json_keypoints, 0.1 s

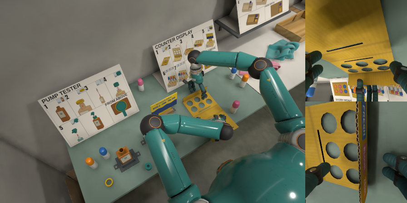R 576 -181 46, -30 1 -95, 95 -2 -30, 78, tips 0 -48 146, 12 48 146, -12 48 146. L 409 -129 49, 59 -33 -73, 50 87 1, 102, tips 0 60 146, 12 -59 147, -12 -59 147. Base. Camera 99 324 945, 52 -23 -82, -50 -86 -7
{"right": {"points": [612.3, -181.8, 160.4, 529.4, -179.7, 60.6, 623.2, -181.9, 31.1], "thumb": [0.0, -47.7, 145.8], "index": [11.5, 47.7, 146.0], "middle": [-11.5, 47.7, 145.9]}, "left": {"points": [337.8, -89.0, 137.3, 439.1, -76.1, 49.5, 378.1, -182.1, 48.7], "thumb": [0.0, 60.4, 145.9], "index": [11.5, -59.1, 147.1], "middle": [-11.5, -59.1, 146.7]}, "base": [0.0, 0.0, 0.000]}

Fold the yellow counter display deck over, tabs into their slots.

{"right": {"points": [610.8, -175.4, 160.0, 526.5, -173.3, 61.4, 620.2, -175.5, 30.6], "thumb": [0.0, -47.5, 145.1], "index": [11.5, 48.3, 146.3], "middle": [-11.5, 48.4, 146.2]}, "left": {"points": [337.5, -71.7, 137.9, 437.6, -74.7, 47.4, 361.5, -172.1, 50.9], "thumb": [0.0, 60.6, 145.7], "index": [11.5, -59.9, 147.0], "middle": [-11.5, -59.8, 146.6]}, "base": [0.0, 0.2, 0.000]}
